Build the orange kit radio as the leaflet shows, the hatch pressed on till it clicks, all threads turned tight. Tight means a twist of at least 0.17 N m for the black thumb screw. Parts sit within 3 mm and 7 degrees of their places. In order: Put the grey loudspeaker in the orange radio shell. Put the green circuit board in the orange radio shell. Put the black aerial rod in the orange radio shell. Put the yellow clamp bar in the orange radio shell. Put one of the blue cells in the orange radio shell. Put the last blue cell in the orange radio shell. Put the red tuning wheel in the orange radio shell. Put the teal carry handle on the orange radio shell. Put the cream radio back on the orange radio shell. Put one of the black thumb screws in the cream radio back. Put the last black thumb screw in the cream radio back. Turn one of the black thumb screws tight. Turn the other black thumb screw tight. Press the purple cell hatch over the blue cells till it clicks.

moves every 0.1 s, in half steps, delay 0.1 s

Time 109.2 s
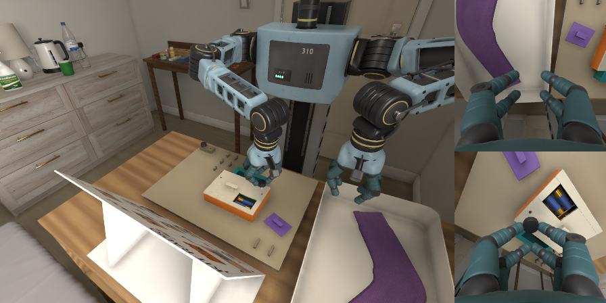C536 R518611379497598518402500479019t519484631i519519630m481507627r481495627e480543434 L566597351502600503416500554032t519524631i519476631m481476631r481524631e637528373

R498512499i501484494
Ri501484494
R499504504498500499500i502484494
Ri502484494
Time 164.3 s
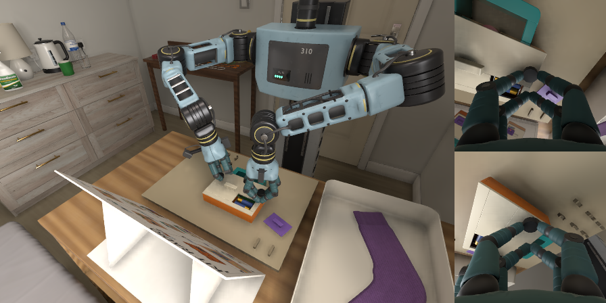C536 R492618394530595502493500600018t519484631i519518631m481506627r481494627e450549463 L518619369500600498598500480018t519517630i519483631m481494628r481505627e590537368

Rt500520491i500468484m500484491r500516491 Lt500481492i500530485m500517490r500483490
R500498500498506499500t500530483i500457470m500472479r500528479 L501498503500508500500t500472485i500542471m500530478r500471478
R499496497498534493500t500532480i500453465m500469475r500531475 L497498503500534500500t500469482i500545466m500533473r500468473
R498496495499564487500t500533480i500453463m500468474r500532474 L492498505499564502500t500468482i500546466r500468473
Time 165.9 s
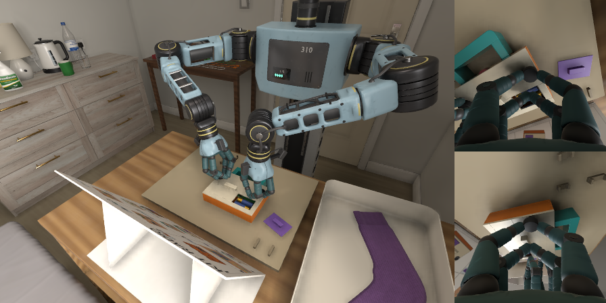C536 R490618391526593473573499569016t519485630i519517631m481505627r481495627e445547473 L514620372498600499546500411017t520516630i519483631m481494627r481504627e589540368

R495498496499590502500 L500498513500574500500
R492498497498602499500 L499498515499578502500
R492498497498606499500 L500498511499560502500
R492496499498602499500 Le497496501
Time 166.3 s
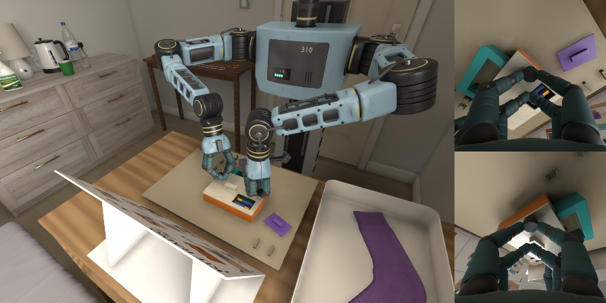C536 R489618390511593465596500529016t519485630i519517631m481505627r481495627e445546473 L514619374497600500512500401016t520516630i519484631m481494627r481504627e589541368

R494496498497574501500
R498496499497544501500
Lt498469482i501546465
R502498501 Li501546465
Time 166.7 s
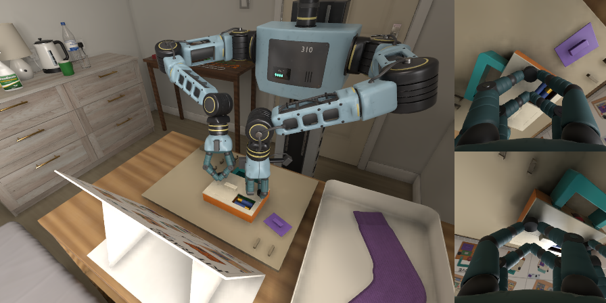C536 R487618390496593463600500491016t519485630i519517631m481505627r481495627e446547470 L514619374497600500502500400016t520516630i519484631m481494627r481504627e589541368

Li502545465
Li502545465
Rt499525487i500461475m500475482r500525482 Lt499475488i501537476m500526481r500474481
Rt500509496i500485494m500491495r500509495 Lt500491497i501514495m500510495r500490495
Rt500499500i500501500m500501500r500499500 Lt500501500i500499500m500499500r500501500
Rt500497500i500503500m500503500r500497500 Lt500503500i500497500m500497500r500503500
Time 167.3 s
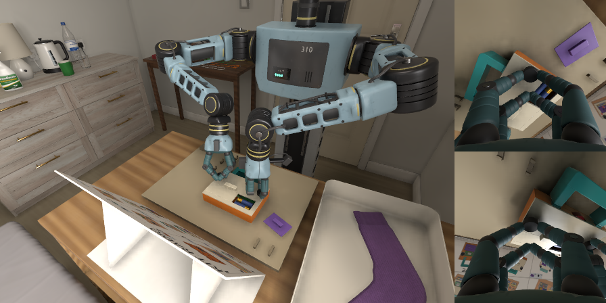C536 R487618390496593463599500489017t519484630i519518631m481505627r481495627e446547470 L514619374497600500502500400017t519517630i519483631m481494627r481504627e588541368

Rt500496500i500505500m500504500r500496500 Lt500504500i500495500m500496500r500505500
Rt500494500i500506499m500511502r500489502 Lt499506500i500494500m500489502r500513502
Rt500494500i500504499m500513503r500487503 Lt499506500i500496500m500488502r500514503
Rt500498500i500502500m500512503r500488503 Lt499502500m500489502r500512503
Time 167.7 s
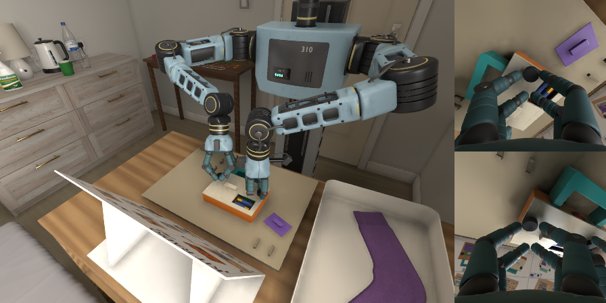C536 R488618390496593463599500489027t519479631i519522631m481510627r481490627e447547470 L514619374497600500501500400027t519522631i519479631m481489628r481510628e588541368

R501498503m500508502r500492502 Lm500493502r500508502
L502498501t500498500
R502496501500492500500i500499500
R506496502500452500500 Lm500499500
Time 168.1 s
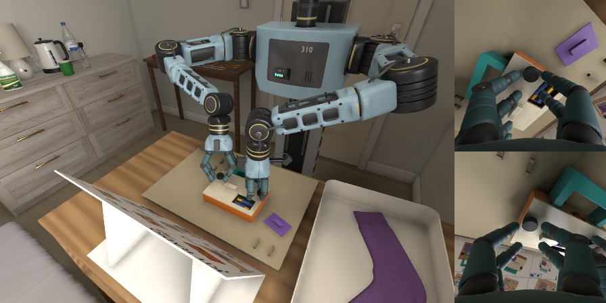C536 R488618390496593463599500489032t519476631i519524631m481522630r481478630e447547470 L514619374497600500501500400031t519524631i519477631m481478631r481522631e588541368

R512494502500406500500r500499501e491490518 Lm500499500
R513490505500370500500 L501500503
R512488507500352500500
R512488509498346499500
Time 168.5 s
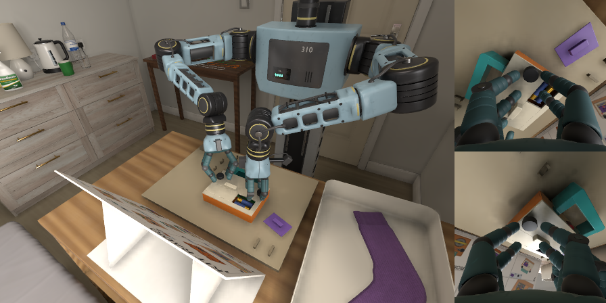C536 R489617390510593465596500527031t519477631i519524631m481523631r481477631e445546473 L514619374497600500501500400030t519523631i519477631m481477631r481523631e588541368

R514492509498344499500 Lr500501500
R513496511502342505500
R513498516504342512500
R510500519502340522500
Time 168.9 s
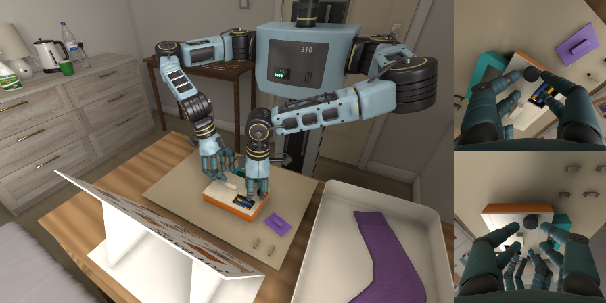C536 R491616392531594484544500590031t519477631i519524631m481523631r481477631e446548470 L514619374497600500501500400030t519523631i519477631m481477631r481523631e588541368

R509504521498342529500
R502508522490342533500e530486447
R496510522482342532500e517480470
R490512520477342528500
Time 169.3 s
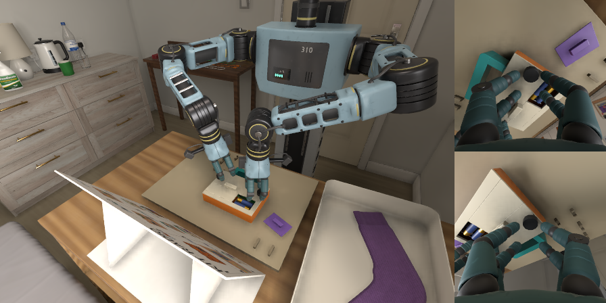C536 R492617395521597508460501592031t519477631i519524631m481523631r481477631e452547460 L514619374497600500501500400030t519523631i519477631m481477631r481524631e588541368

R487512517475352521500
R489508513482392513500 L502498501
R493504508489436507500
hold
